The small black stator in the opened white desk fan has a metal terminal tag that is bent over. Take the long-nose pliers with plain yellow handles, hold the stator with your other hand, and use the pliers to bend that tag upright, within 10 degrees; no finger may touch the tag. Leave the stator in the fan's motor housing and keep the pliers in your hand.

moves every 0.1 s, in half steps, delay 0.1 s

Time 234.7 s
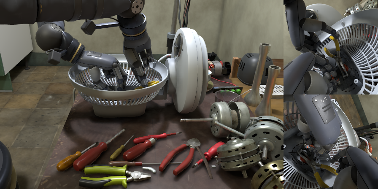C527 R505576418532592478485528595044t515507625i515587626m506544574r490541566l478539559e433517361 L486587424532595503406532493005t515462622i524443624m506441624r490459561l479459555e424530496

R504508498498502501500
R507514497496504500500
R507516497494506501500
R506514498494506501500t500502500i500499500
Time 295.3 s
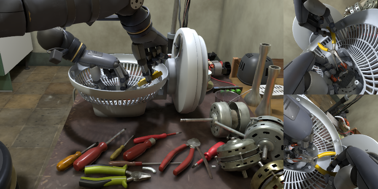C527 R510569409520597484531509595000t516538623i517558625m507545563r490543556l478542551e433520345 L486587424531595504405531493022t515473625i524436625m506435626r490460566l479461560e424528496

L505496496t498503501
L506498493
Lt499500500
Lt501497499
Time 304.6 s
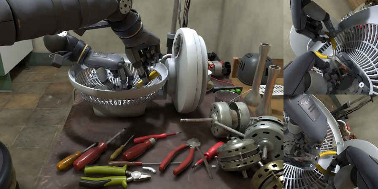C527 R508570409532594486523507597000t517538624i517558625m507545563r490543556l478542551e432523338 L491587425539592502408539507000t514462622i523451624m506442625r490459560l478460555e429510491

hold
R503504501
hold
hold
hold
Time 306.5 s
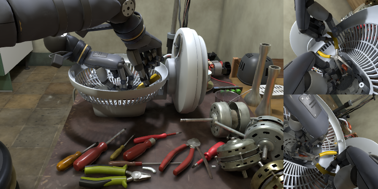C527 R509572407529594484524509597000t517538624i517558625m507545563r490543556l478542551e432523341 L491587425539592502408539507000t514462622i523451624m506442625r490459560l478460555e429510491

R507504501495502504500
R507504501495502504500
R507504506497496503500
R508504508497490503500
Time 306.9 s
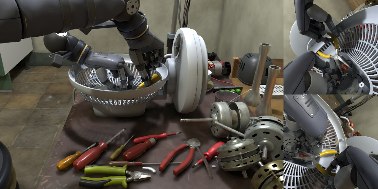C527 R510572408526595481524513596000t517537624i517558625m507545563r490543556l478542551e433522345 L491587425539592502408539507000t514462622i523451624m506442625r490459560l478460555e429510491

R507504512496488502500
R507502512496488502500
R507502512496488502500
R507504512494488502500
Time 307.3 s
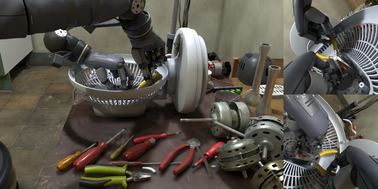C527 R511572410527595481515515598000t517537624i517557625m507545563r490543556l478542551e433521351 L491587425539592502408539507000t514462622i523451624m506442625r490459560l478460555e429510491

R507504512494488502500
R507504510497490503500
hold
hold
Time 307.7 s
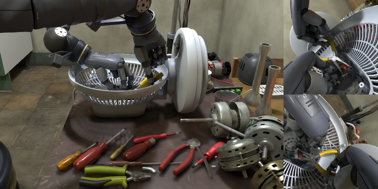C527 R511572412527594481507518598000t517537624i517557625m507545563r490543556l478542551e433520358 L491587425539592502408539507000t514462622i523451624m506442625r490459560l478460555e429510491

hold
R501502497502500499500t503520492i503478490
R499502494504502498500t503521492
R498504490506510498500
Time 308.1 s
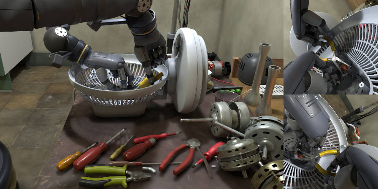C527 R511572412527594481507517598000t517537624i517557625m507545563r490543556l478542551e433520355 L491587425539592502408539507000t514462622i523451624m506442625r490459560l478460555e429510491

R497504488506516498500
R496504486504520500500
R496504484501520502500e500494470
R497504488501518502500
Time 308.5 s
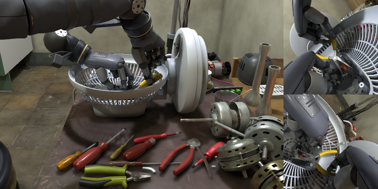C527 R510572409526595481519514597000t517537624i517557625m507545563r490543556l478542551e433521347 L491587425539592502408539507000t514462622i523451624m506442625r490459560l478460555e429510491

R499502492499516503500 L497530503
R502504495495514504500
R504504500492510506500
R506504504492508506500
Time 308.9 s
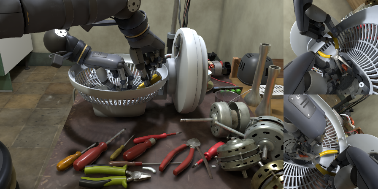C527 R509572407522595476530516594000t517537624i517557624m507545563r490543556l478542551e433520347 L491587425540592502408539507000t514461622i523451624m506442625r490459560l478460555e429510491

R506504504492506506500
R506504504492504506500
R503504503492504506500
R503502503
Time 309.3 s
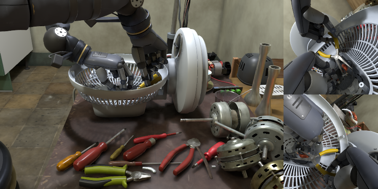C527 R510572408517594469533524591000t516536624i517557624m507545563r490543556l478542551e433518353 L491587425540592502408539507000t514461622i523451624m506442625r490459560l478460555e429510491

Rt503522490
hold
hold
R504504500498500501500t502519493
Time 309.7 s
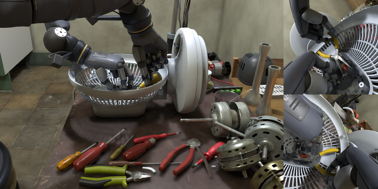C527 R510572408516593469533525591000t518542622i517551623m507545563r490543556l478542551e433518354 L491587425540592502408539507000t514461622i523451624m506442625r490459560l478460555e429510491

R504506500496500502500t501518493i503484493
R503506503496500502500t498496502i499506502m499499512r500497510l501497509
R504504505497498503500t498500500i500501501m499499510r500497509l501498508
R505504507497496503500t498495502i499503502m499500510r500498509l501498508
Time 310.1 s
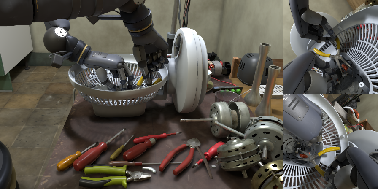C527 R510572408516593467533527590000t517541623i517554624m507543568r490541560l479539555e433517357 L491587425540592502408539507000t514461622i523451624m506442625r490459560l478460555e429510491

R504504505496496502500i500500501
R505506502i500499501
R505506502500498500500i500497500
Ri500496500
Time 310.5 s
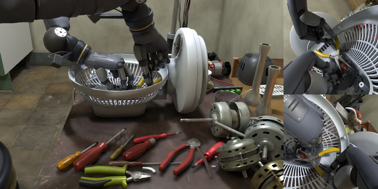C527 R510572409516592465531529591000t516537624i516555625m506544574r490540566l479539560e433517360 L491587425540592502408539507000t514461622i523451624m506442625r490459560l478460555e429510491

Rt500506498i501495498m500500499r500500499l500500499
Rt500508498i501495498m500500498r500500498l500501498
Rt500509498i501495498m500500497r500500497l500500498
R503504501t500507498i500497499m500500497r500500497l501500497
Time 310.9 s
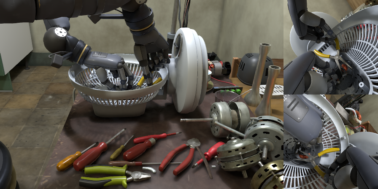C527 R510572409516593466530528591000t516539624i517551625m506544573r490540565l479539559e433517359 L491587425540592502408539507000t514461622i523451624m506442625r490459560l478460555e429510491

R503502501t500505499i500497499m500500497r500500497l501500497
Rt500503499i500498499m500500497r500500497
R503502501m500500497r500501498
Rl500501499
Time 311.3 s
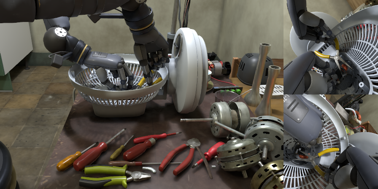C527 R510572410516593466530528591000t515540624i517552625m506544569r490540561l479539555e433517359 L491587425540592502408539507000t514461622i523451624m506442625r490459560l478460555e429510491

R503502501
R503502501
R503500501
Rt500503499
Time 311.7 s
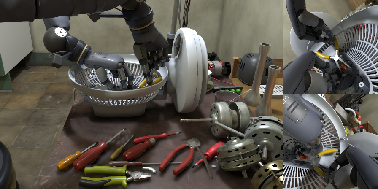C527 R510571410516593466530528591000t515541624i517552625m506544568r490541561l479540555e433517359 L491587425540592502408539507000t514461622i523451624m506442625r490459560l478460555e429510491

hold
R503502501
R503500501t500502499i500498499m500500501l500500501
R502498504t500499500i500501500m500499503r500500502l500500502
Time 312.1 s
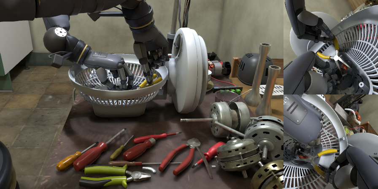C527 R510570410516593466530528591000t515540624i517552625m506544568r490541561l479540555e433516359 L491587425540592502408539507000t514461622i523451624m506442625r490459560l478460555e429510491

R502496504t500494500i499507500m500499504r500499505l500500503
R500492504t500497501i500504501m500499504r500499505
R500492504t500491501i499509501m500500502r500499503
R500494504500498500500t500497500i500503500m500500502r500500501l500500501
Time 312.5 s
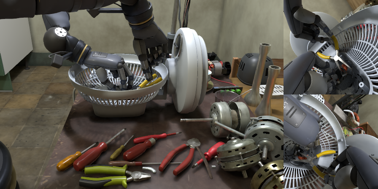C527 R510568411516593466530528591000t515536625i516558626m506543573r490540566l478540558e433515359 L491587425540592502408539507000t514461622i523451624m506442625r490459560l478460555e429510491

R501498506499496498500t500492500i499509500
R502502506498494496500t500500499i499502500
R502504504498492494500t500492500i499509500l500499501
R500506504499492494500t500499500i499501500
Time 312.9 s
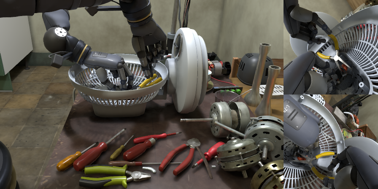C527 R509567412520592466527528592008t515531624i515564625m506543574r490540566l478540558e433515358 L491587425540592502408539507000t514461622i523451624m506442625r490459560l478460555e429510491

R500506504499492494500t500491500i500509500
R501506506498492494500t500499500i500501500l501500501
R501506506498492494500t500491500i500509500
R500506504498492494500t500499500i500501500
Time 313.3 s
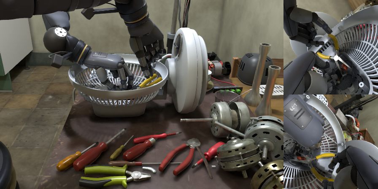C527 R509568413527590466523528593017t515525624i515570625m506543574r490540566l479539560e434516356 L491587425540592502408539507000t514461622i523451624m506442625r490459560l478460555e429510491

R500506504499492494500t500491500i500509500
R501506506499492494500t500499500i500501500
R500506504498492494500t500491500i500508500
R500506504498490494500t500499500i499500500
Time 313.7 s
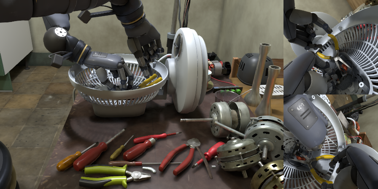C527 R509568414533588467519528594026t515519624i515576626m506543574r490540566l479539560e434517354 L491587425540592502408539507000t514461622i523451624m506442625r490459560l478460555e429510491

R502506504498490494500t500491500i500508500
R500506504499492494500t500499500i500501500
R500504504499492494500t500491500i500509500
R500506504498492494500t500499500i500501500
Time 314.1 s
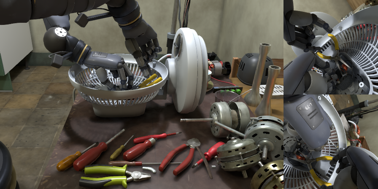C527 R508568415540586468514528595034t515513625i515581626m506543574r490540566l479539560e434517351 L491587425540592502408539507000t514461622i523451624m506442625r490459560l478460555e429510491

R502506506498492494500t500491500i500509500
R502506506498492494500t500498500i500501500
R502504504499492494500t500490500i500509500
R500504504500492496500t500497500i500502500
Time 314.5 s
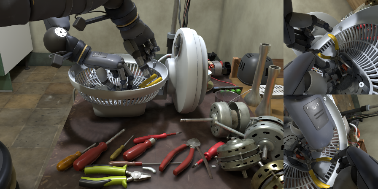C527 R508569416546584470510529595044t515506625i515587626m506543574r490540566l479539560e433518350 L491587425540592502408539507000t514461622i523451624m506442625r490459560l478460555e429510491

R500506504498492496500t500491500i500509500
R501506506498492494500t500496500i500504500
R500506504498492494500t500492500i500508500
R502506504499492494500t500496500i500503500
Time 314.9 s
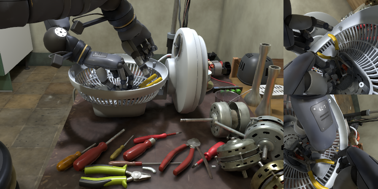C527 R508569417551581471505530595057t515498625i515596626m506543574r490540566l479539560e433518349 L491587425540592502408539507000t514461622i523451624m506442625r490459560l478460555e429510491

R502506504500494496500t500493499i500506499
R502504504498494496500
R501504502
hold
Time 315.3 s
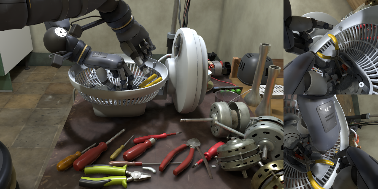C527 R508569418555579473502531595066t515492624i515602625m506543574r490540566l479539560e433519348 L491587425540592502408539507000t514461622i523451624m506442625r490459560l478460555e429510491

hold
R504504498501502502500t500502501i500498501
R503502497503502503500t500505501i500497501
R502502495505504502500t500507501i500495501m500500498r500501498l500500498
R499500494508504503500t500504500i500498500m500501500r500501500l500499500e500496485
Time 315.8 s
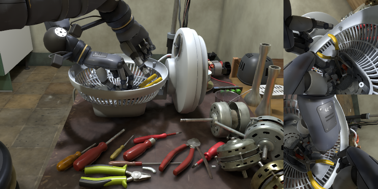C527 R508569417554580474503529596062t514494625i515599626m506543574r490540566l479539560e433519347 L491587425540592502408539507000t514461622i523451624m506442625r490459560l478460555e429510491

R499500492510506504500t500503499i500499499m500500501r500500501
R501498491510506504500t500502499i500494499l500500501
R501502493509506505500t500504500i500497500
R502502490509506505500t500506500i500495500
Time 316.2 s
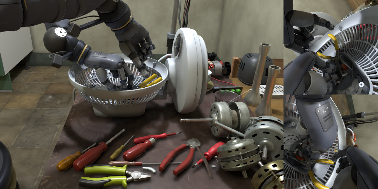C527 R507568416551583477507523597054t515499624i515594625m506543574r490540566l479539560e433519343 L491587425540592502408539507000t514461622i523451624m506442625r490459560l478460555e429510491

R502504490509506505500t500506500i500495500
R502504490510506504500t500505500i500491500
R503506492510506504500t500505500i500495500
R505506491509504505500t500505500i500495500
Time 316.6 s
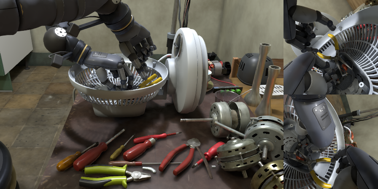C527 R507568414548586481511516598044t515505624i515586625m506543575r490540567l479539560e432520339 L491587425540592502408539507000t514461622i523451624m506442625r490459560l478460555e429510491

R505504491509504505500t500505500i500495500
R504506490510506504500t500504500
R502506490510506504500t500504500i500495500
R502506490509506505500t500504500i500495500
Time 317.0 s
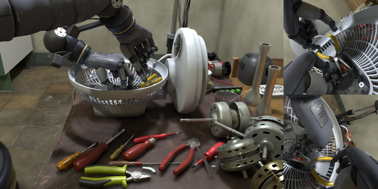C527 R507569412544588485514509599036t515511624i515581625m506543575r490540567l479539560e431522337 L491587425540592502408539507000t514461622i523451624m506442625r490459560l478460555e429510491

R505504491509506505500i500495500
R504506490509506505500t500507500i500495500
R504506490510506504500t500504500i500495500
R503506492509506505500t500507500i500494500
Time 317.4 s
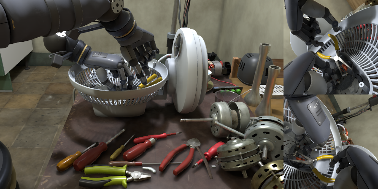C527 R507569410541591490518503598028t515516624i515575626m506543575r490540567l479539560e430524334 L491587425540592502408539507000t514461622i523451624m506442625r490459560l478460555e429510491

R504508494506504504500t500504500i500494500
R507508495505502502500t500507500i500494500
R507510497t500504500i500495500
R508510499t500504500
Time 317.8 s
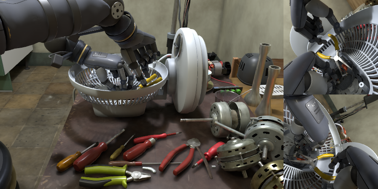C527 R507570409539592493521499598019t515522624i515569626m506543574r490540567l479539560e430525333 L491587425540592502408539507000t514461622i523451624m506442625r490459560l478460555e429510491

R509512501t500504500
R509512501t500504499i500495499m500500499r500500499l500500499
R508512499t500502500i500499500m500501500l501500500
R508512499
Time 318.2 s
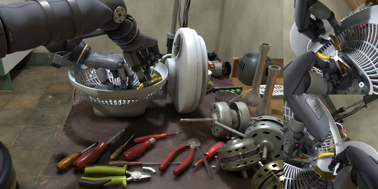C527 R508571408539592493520499598012t515527624i515565625m506543574r490540566l479539559e430526334 L491587425540592502408539507000t514461622i523451624m506442625r490459560l478460555e429510491

R508512499
R508510499
R506508499
R504506500
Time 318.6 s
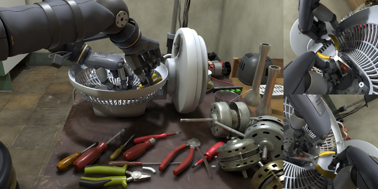C527 R509573408539592493520499598013t515527624i515566626m506544574r490540566l479539560e430527335 L491587425540592502408539507000t514461622i523451624m506442625r490459560l478460555e429510491

hold
hold
Rt500504500i500495500
Rt500505500i500494500
Ri500494500
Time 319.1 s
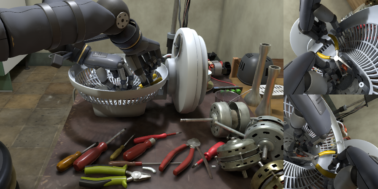C527 R510573408539592493520499598009t515530624i515562626m506544574r490540566l479539560e430527335 L491587425540592502408539507000t514461622i523451624m506442625r490459560l478460555e429510491

Rt500504500i500494500
Rt500504500i501494500
Rt500504500i500498500
Rt500504500
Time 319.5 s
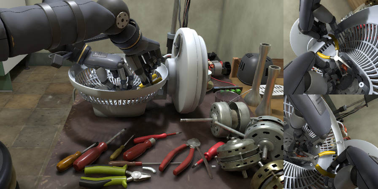C527 R510573408539592493520499598002t515534625i516558626m506544574r490540566l479539560e430527335 L491587425540592502408539507000t514461622i523451624m506442625r490459560l478460555e429510491

R504506498t500503499i501493498
Rt501510496i503485495m500500498r500500498l500500498
Rt502517494i504478492m500500497r500500497
Rt502519493i504478491m500500497l500500497
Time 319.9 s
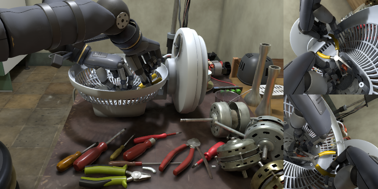C527 R510573408539592493520499598000t515535624i517556626m506544573r490540564l479539558e430527335 L491587425540592502408539507000t514461622i523451624m506442625r490459560l478460555e429510491

Rt502519493m500500497r500500497l501500497
Rm500500497r500500497
Rm500500497l501501498
Rm500500497r500500497l500500498
hold
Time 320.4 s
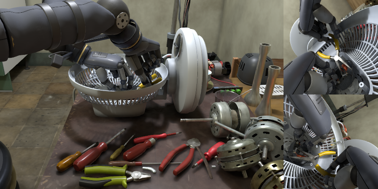C527 R510573408539592493520499598000t515535624i516555626m506544567r490540559l479539554e430527335 L491587425540592502408539507000t514461622i523451624m506442625r490459560l478460555e429510491

Rm500500497r500501497l500500498
hold
hold
Rm500500497r499501498l500501499
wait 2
R503502501497500499500m500501499r500502499l500501499
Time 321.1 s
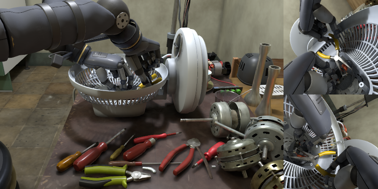C527 R510573408539592493520499598000t515535624i516555626m506544563r490541557l478541552e430527335 L491587425540592502408539507000t514461622i523451624m506442625r490459560l478460555e429510491

R503502501497500497500
R503500501498502496500
R503500501498502496500
R503500501497498497500
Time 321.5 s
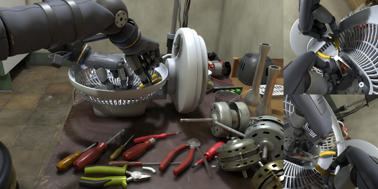C527 R510572408541591491521500598000t515535624i516555626m506545563r490543556l478542551e430526334 L491587425540592502408539507000t514461622i523451624m506442625r490459560l478460555e429510491

R503502501497496499500
R503502501499496498500
R503504501500496500500
R502504499498494501500
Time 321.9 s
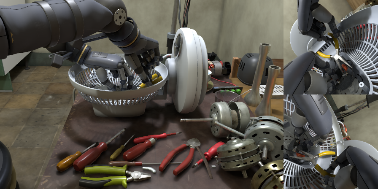C527 R510572408543590491519501598000t515535624i516555626m506545563r490543556l478542551e430526334 L491587425540592502408539507000t514461622i523451624m506442625r490459560l478460555e429510491

hold
R503502501497496499500
R504502500496498502500
hold
